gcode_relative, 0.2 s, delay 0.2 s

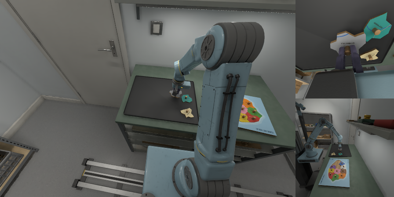R 520 75 77, 0 0 -100, 0 -100 0, 13. Base. Camera 14 194 637, 61 8 -79, 13 -99 0

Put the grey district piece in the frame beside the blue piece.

G91 G1 X-3.9 Y-45.6 Z1.8 A0.1 B-0.1 C0.5 S0.3
